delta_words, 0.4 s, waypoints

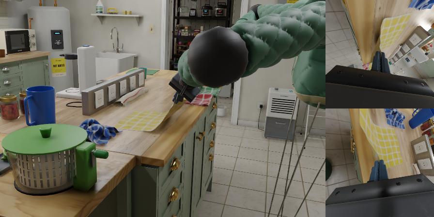R 151 320 1507, -64 69 -34, -77 -57 28, 2. L 62 331 1254, -28 69 66, -77 -58 27, 2. Base. Camera 1400, 1 28 96, 100 -2 0

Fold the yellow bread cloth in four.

R left 20 up 60 away 10 tipnear 3 tipright 12 close 2 L left 20 up 60 away 10 tipnear 5 tipright 12 close 2 B500501500
